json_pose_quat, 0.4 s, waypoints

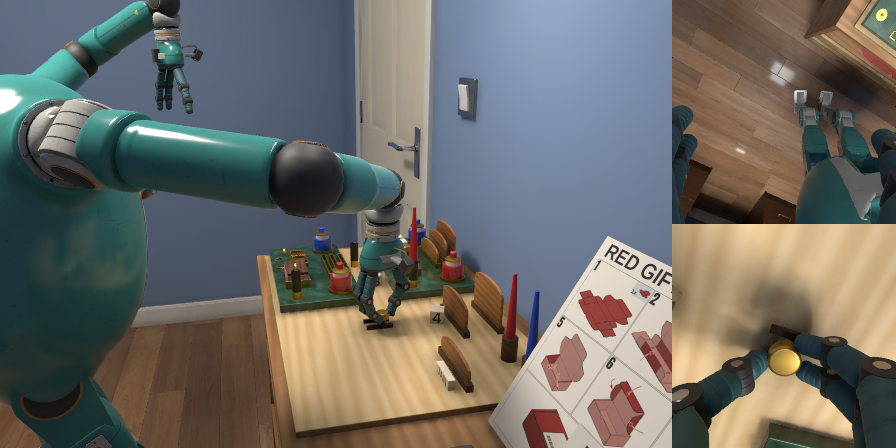R 450 -378 40, 0 1 -100, -99 11 0, 18, tips 0 -19 146, 12 16 147, -12 16 147. L 358 254 383, 0 -1 -100, 0 -100 1, 126, tips 0 75 145, 12 -74 147, -12 -74 147. Base. Camera -181 -1047 507, 59 75 -31, 78 -62 -3
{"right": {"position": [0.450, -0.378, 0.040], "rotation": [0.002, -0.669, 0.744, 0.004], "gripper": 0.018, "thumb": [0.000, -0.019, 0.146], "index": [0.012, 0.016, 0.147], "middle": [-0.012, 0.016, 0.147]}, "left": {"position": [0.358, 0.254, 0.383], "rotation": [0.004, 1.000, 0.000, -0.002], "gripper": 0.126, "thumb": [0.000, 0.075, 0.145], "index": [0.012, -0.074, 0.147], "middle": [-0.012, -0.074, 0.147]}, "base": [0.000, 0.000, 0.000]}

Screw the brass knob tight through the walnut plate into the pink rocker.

{"right": {"position": [0.450, -0.376, 0.049], "rotation": [0.002, -0.670, 0.742, 0.004], "gripper": 0.001, "thumb": [0.000, -0.008, 0.141], "index": [0.012, 0.009, 0.144], "middle": [-0.012, 0.008, 0.143]}}
